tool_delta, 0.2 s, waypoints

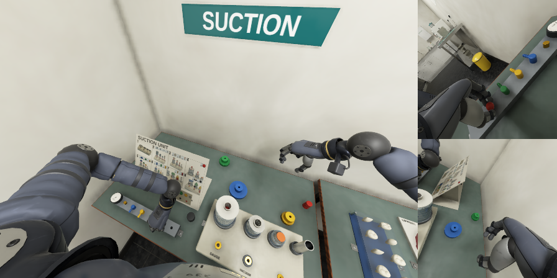R 316 460 297, 0 100 0, -63 0 77, 42, tips 15 18 124, 24 75 126, 6 75 125, -10 40 66, -21 39 60. L -225 738 165, 0 100 0, 62 0 79, 14, tips 16 -32 125, 24 -62 126, 6 -61 126, -10 -41 64, -21 -39 57. Base. Camera 1542, 0 73 68, 100 0 0

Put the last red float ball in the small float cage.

R500500500t500500500i501500500m500500500r500500500l500500500 L499500478500500498486t500493498i499503499m500504498r500500497l501500498 B500500500
